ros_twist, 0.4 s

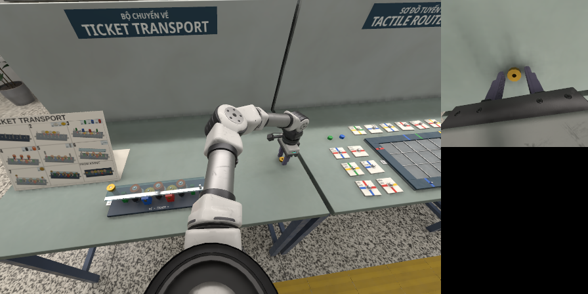R 743 -371 837, 0 0 -100, 100 1 0, 42. Base. Camera 250 -10 1474, 69 -9 -72, -12 -99 0

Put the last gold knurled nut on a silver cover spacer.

twist: {linear: {x: 0.000, y: 0.000, z: -0.001}, angular: {x: -0.01, y: 0.00, z: 0.00}}
gripper: {position: 0.002}
cmd_vel: {linear: {x: 0.000, y: 0.000}, angular: {z: 0.000}}
